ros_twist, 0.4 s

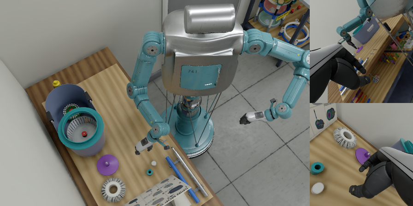R 426 -302 133, 0 -1 -100, 33 -95 0, 26, tips 15 18 124, 15 76 126, 6 43 74. L 300 241 208, 1 -33 -94, -7 94 -33, 2, tips 15 -34 124, 16 -59 125, 6 -44 74. Base. Camera 979 -224 1775, -46 -1 -89, 2 100 -2

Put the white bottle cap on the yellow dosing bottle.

right_twist: {linear: {x: 0.078, y: 0.111, z: -0.116}, angular: {x: 0.01, y: -0.01, z: -0.32}}
right_gripper: {position: 0.026}
right_thumb: {thumb_x: 0.000, thumb_y: 0.000, thumb_z: 0.000}
right_index: {index_x: 0.000, index_y: 0.000, index_z: 0.000}
right_middle: {middle_x: 0.000, middle_y: 0.000, middle_z: 0.000}
left_twist: {linear: {x: 0.000, y: 0.000, z: 0.000}, angular: {x: 0.00, y: 0.00, z: 0.00}}
left_gripper: {position: 0.002}
left_thumb: {thumb_x: 0.000, thumb_y: 0.000, thumb_z: 0.000}
left_index: {index_x: 0.000, index_y: 0.000, index_z: 0.000}
left_middle: {middle_x: 0.000, middle_y: 0.000, middle_z: 0.000}
cmd_vel: {linear: {x: 0.000, y: 0.000}, angular: {z: 0.000}}
